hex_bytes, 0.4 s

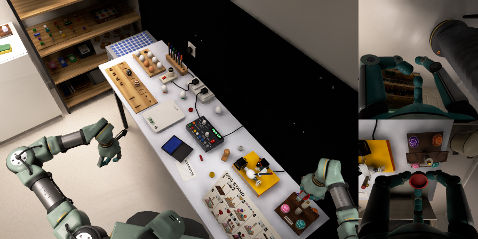R 531 1141 425, 0 100 0, 8 0 -100, 36, tips 0 -25 147, 23 13 146, -23 13 146. L -293 1095 569, 0 100 0, 98 0 -19, 10, tips 0 0 147, 16 -10 109, -17 -10 108. Base. Camera 1362, 0 81 58, 100 0 0

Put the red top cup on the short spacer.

89F83E88E800800800DB1800800800800800800800800800800800800800800800EE4800800800800800800800800800800800800
